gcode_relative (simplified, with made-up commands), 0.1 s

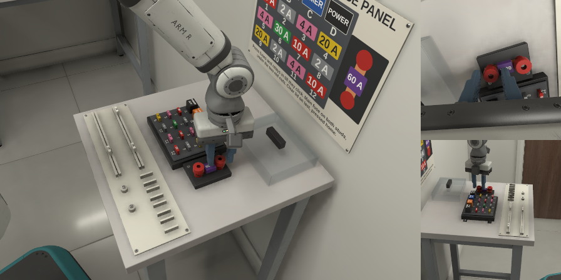R 543 -283 42, 0 0 -100, -85 53 0, 33. Camera 153 -598 626, 51 46 -73, 70 -71 5

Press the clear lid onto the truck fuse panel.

G91 G1 X0.0 Y0.0 Z2.2
